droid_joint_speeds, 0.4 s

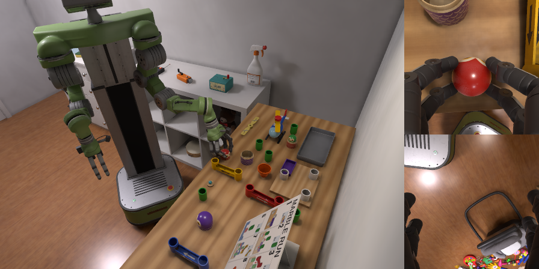R joints -5 -59 93 84 109 162 105, 350 -168 64, 1 2 -100, 99 14 1, 126, tips 18 -74 147, 18 74 147, -18 74 147, -18 -74 147. L joints 25 -35 82 64 31 -106 130, 485 397 30, 35 21 -91, 52 -85 0, 31, tips 19 23 146, 18 -23 146, -18 -24 146, -18 24 147. Torso joints 582. Base. Camera 1264 63 858, -74 22 -64, 35 94 -8

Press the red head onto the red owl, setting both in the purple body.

[0.00, 0.03, -0.07, 0.03, 0.02, -0.02, 0.02, 0.00, 0.000, 0.000, 0.000, 0.000, 0.000, 0.000, 0.000, 0.000, 0.000, 0.000, 0.000, 0.000, 0.00, 0.07, 0.15, -0.03, 0.18, -0.34, 0.16, 0.88, 0.000, -0.010, -0.001, 0.000, 0.014, -0.003, 0.000, 0.014, -0.002, 0.000, -0.012, -0.003, 0.010, 0.000, 0.000, 0.000]
